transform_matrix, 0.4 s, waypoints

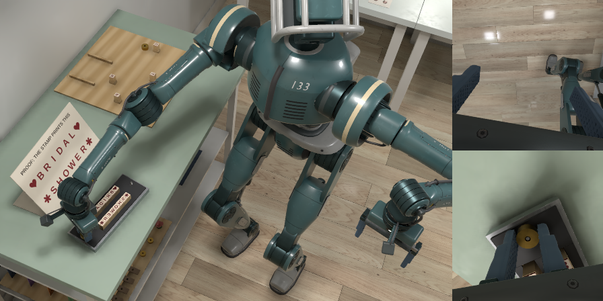R 634 -250 36, 1 -1 -100, -15 -99 1, 25. L 296 433 302, 0 0 -100, 0 -100 0, 110. Base. Camera 1044 499 1456, -50 -35 -79, -63 78 5
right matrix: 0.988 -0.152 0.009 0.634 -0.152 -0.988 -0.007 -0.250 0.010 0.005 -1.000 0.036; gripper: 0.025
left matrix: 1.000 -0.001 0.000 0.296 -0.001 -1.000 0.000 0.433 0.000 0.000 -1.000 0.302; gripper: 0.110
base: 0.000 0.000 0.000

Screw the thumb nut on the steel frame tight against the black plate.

right matrix: 0.891 -0.453 0.011 0.634 -0.453 -0.891 -0.002 -0.250 0.011 -0.003 -1.000 0.036; gripper: 0.012
